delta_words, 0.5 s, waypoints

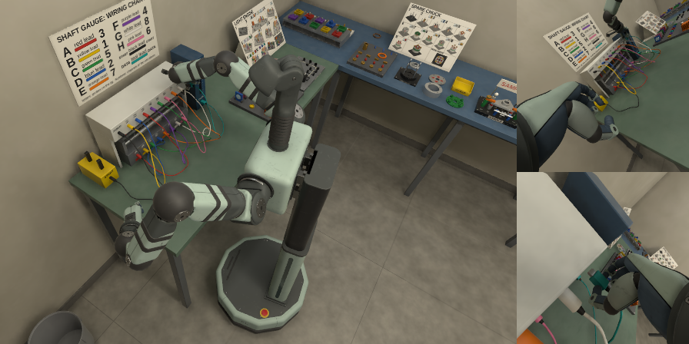R -224 1027 1292, -5 99 12, 45 -8 89, 7, tips 15 25 91, 15 50 92, 5 38 52, -8 37 46. L -293 1005 575, 10 91 40, 41 33 -85, 13, tips 14 -21 90, 14 -58 91, 5 -36 63, -8 -34 56. Base. Camera 2106, 7 79 62, 100 -8 0

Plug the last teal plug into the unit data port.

R left 6 down 2 away 6 tipnear 3 tipleft 3 close 7t501507497i501492496m500500500r500500500 L right 1t500501500i500500500m500500500r500500499 B500500500
